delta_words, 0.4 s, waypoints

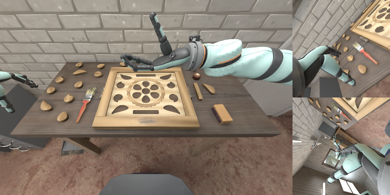R -17 105 244, -76 -64 14, -65 72 -26, 81, tips 13 -10 103, 18 89 104, 3 90 105. L -386 260 206, 0 100 0, 0 0 -100, 81, tips 13 10 103, 18 -89 104, 3 -89 105. Base. Head 0 40. Camera 451, 0 79 62, 100 0 0

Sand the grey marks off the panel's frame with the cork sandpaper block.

R right 118 down 105 away 129 tipnear 41 cw 34 tipright 2t500500500i500500500m500500500 L right 0 tipaway 0 B500500500
